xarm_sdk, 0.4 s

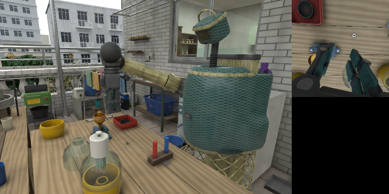R 645 61 163, 0 0 -100, 4 100 0, 40. Camera 776 768 390, -36 -90 -25, -93 37 0
arm.set_servo_cartesian([644.9, 61.1, 163.5, 179.8, -0.1, 177.9])
arm.set_gripper_position(306)

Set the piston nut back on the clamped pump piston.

arm.set_servo_cartesian([601.7, 109.2, 106.6, 179.9, -0.4, 176.0])
